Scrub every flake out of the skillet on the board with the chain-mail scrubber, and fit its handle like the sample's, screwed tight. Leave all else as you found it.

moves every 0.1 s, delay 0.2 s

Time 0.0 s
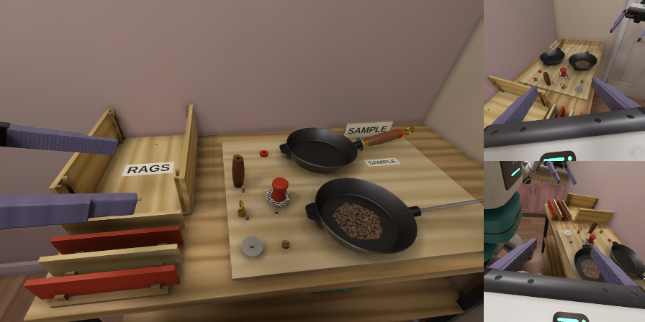C539 R572558280418548531528487595128e626578206 L462552309577545544552495415128e375579245 E506539

hold
E490503
E466511
E437519
E420525
E425523
E450516
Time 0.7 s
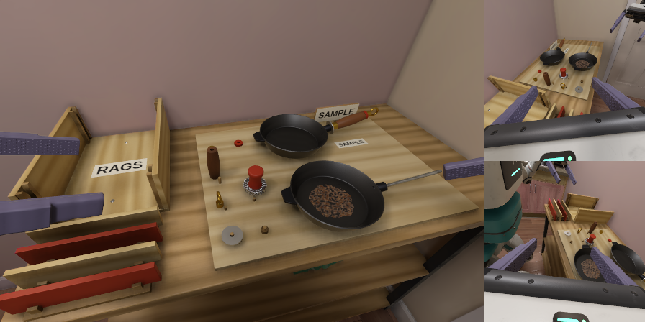C543 R560557295413548513507487599128e628577234 L446551299566545560569495427128e375578219 E494543

hold
hold
hold
hold
hold
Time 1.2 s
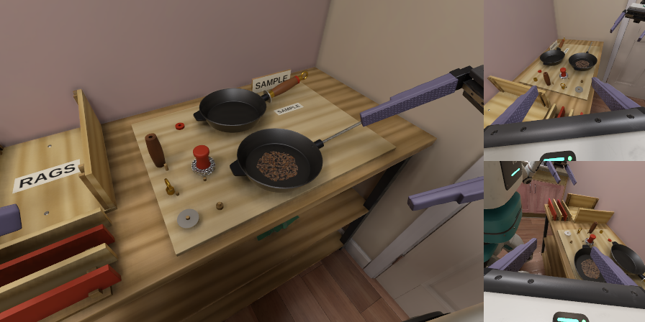C546 R548555305412548497490487599128e626576256 L434550289555545570580495440128e378577198 E484546

hold
R491503506499502500460
R480507514497504499460
R470511522495506499460
R463514527494508499500
R460515529494510498500
R460514528494511497500
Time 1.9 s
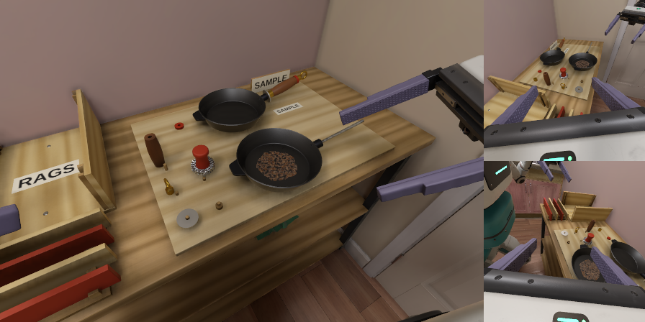C546 R537559312413549500496493600128e628569261 L434550289555545570580495441128e378577198 E484546

R469511522496510497500e510453515
R479508515498508498460e506461510
R485507512498507499465e499482511
R485506513498507499500
R484506512498506498500
